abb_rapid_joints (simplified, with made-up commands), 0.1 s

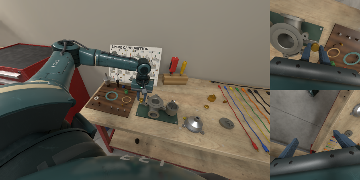R joints 125 71 -103 117 -71 103 -104, 362 -318 1101, -1 0 -100, 50 87 0, 110. L joints 94 57 -107 106 89 -77 75, 441 271 905, 0 0 -100, -44 90 0, 25. Torso joints 398. Base. Head 38 42. Camera 96 51 1333, 59 46 -66, 61 -79 0
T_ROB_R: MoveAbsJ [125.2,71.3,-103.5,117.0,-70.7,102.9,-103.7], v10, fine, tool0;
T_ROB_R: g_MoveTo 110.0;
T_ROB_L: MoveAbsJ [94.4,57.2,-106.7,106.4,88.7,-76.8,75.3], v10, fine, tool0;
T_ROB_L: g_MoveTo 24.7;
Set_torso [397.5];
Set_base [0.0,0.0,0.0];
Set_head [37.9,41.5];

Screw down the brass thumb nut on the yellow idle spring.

T_ROB_R: MoveAbsJ [125.3,71.2,-103.4,117.0,-70.6,103.0,-103.6], v10, fine, tool0;
T_ROB_L: MoveAbsJ [95.7,57.2,-108.1,106.5,89.3,-76.2,59.0], v60, fine, tool0;
T_ROB_L: g_MoveTo 0.0;
Set_base [-0.1,-0.2,0.0];
